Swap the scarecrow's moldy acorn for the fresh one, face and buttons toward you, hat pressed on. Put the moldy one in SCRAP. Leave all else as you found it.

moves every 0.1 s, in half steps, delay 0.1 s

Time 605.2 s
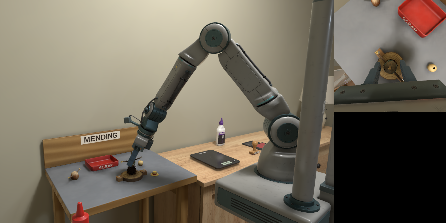C510 R464605500457590503506500600045e539483477

hold
R500500500500500500479
hold
hold
hold
R500492500
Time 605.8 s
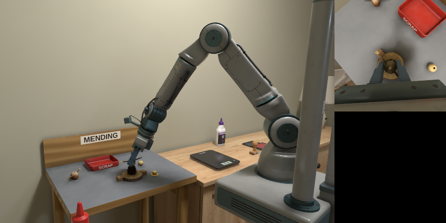C510 R464605500457590503506500600029e539483477

R500478500500500500494
R500460500
R502446500
R502440500
R502440500
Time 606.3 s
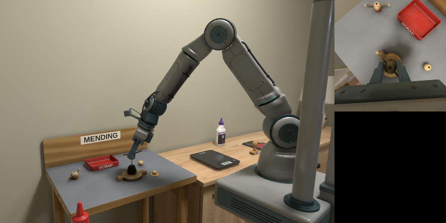C510 R464597500457590503506500600029e542480472

R490452509
R467472527
R442500543
R428524557
R424538558
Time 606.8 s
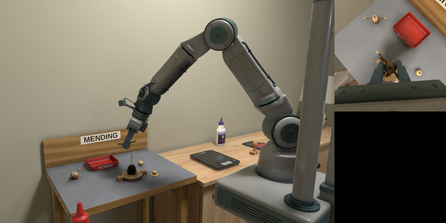C510 R455590506457590502506500600029e542480469

R423544560e432566542
R423548560502500500500e434572544
R423548560e437580540
R426548555
R431546552
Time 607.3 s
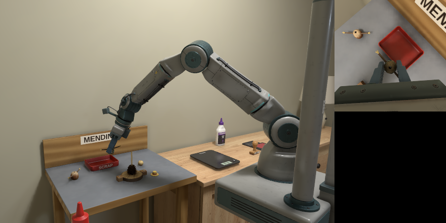C510 R436602521458591503506500600029e524498478

R444542544
R461532528
R479520515
hold
hold
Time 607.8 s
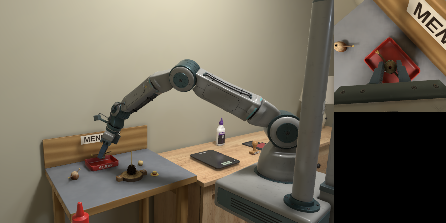C510 R425610529457590503506500600029e515514485

R500500500
hold
R500508500
R500524500
R500536500
